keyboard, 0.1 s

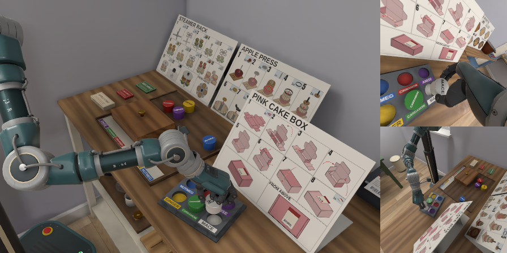R 73 709 612, 1 100 -1, 100 -1 -3, 42, tips 15 17 124, 24 74 125, 6 74 125, -10 42 56, -22 42 51. Base. Camera 812, 1 60 80, 100 -1 0

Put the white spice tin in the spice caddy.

> d1 f3 x15
